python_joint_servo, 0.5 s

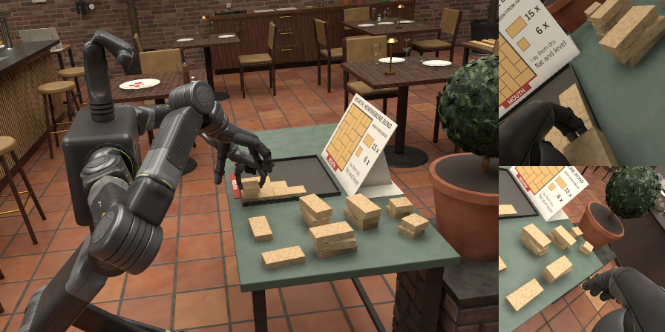R joints 108 81 -59 128 -78 91 -149, 331 -291 349, 0 1 -100, 94 35 0, 96, tips 15 -12 123, 21 106 124, 4 106 125, -13 107 122, -28 104 102. L joints 72 56 -82 129 39 -78 73, 429 178 78, 0 0 -100, -100 5 0, 51, tips 15 -14 125, 24 -80 125, 6 -80 125, -10 -41 58, -21 -40 53. Torso joints 269. Base. Camera 198 -1231 783, 15 90 -41, 98 -19 -7
right.servo_j([1.883, 1.415, -1.032, 2.240, -1.358, 1.587, -2.597])
right.gripper.move(0.096)
right.move_thumb(0.015, -0.012, 0.123)
right.move_index(0.021, 0.106, 0.124)
right.move_middle(0.004, 0.106, 0.125)
right.move_ring(-0.013, 0.107, 0.122)
right.move_little(-0.028, 0.104, 0.102)
left.servo_j([1.259, 0.969, -1.423, 2.258, 0.689, -1.368, 1.281])
left.gripper.move(0.051)
left.move_thumb(0.015, -0.014, 0.125)
left.move_index(0.024, -0.080, 0.125)
left.move_middle(0.006, -0.080, 0.125)
left.move_ring(-0.010, -0.041, 0.058)
left.move_little(-0.021, -0.040, 0.053)
torso.move(0.269)
base.move(0.000, 0.000, 0.000)

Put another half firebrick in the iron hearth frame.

right.servo_j([1.882, 1.415, -1.032, 2.240, -1.359, 1.586, -2.597])
left.servo_j([1.242, 1.325, -1.371, 2.099, 0.916, -0.998, 0.869])
left.gripper.move(0.036)
left.move_thumb(0.018, -0.045, 0.117)
left.move_index(0.022, -0.064, 0.122)
left.move_middle(0.006, -0.065, 0.122)
left.move_ring(-0.010, -0.043, 0.056)
left.move_little(-0.021, -0.041, 0.051)
